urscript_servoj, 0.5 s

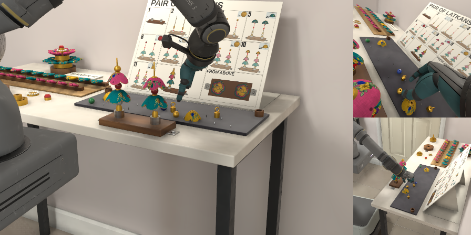R joints 54 49 33 85 20 40 -58, 540 -146 64, -11 29 -95, 96 28 -3, 15, tips 13 20 105, 13 58 106, 5 37 62. Torso joints 464. Camera -422 -512 344, 89 35 -31, 36 -93 0
servoj([0.9510, 0.8598, 0.5808, 1.4782, 0.3464, 0.7068, -1.0054])
rq_move(206)
set_thumb([0.013, 0.020, 0.105])
set_index([0.013, 0.058, 0.106])
set_middle([0.005, 0.037, 0.062])
set_torso([0.464])

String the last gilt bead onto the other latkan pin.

servoj([0.9403, 0.9306, 0.5677, 1.4114, 0.3265, 0.7269, -1.0409])
rq_move(208)
set_thumb([0.013, 0.019, 0.105])
set_index([0.013, 0.058, 0.105])
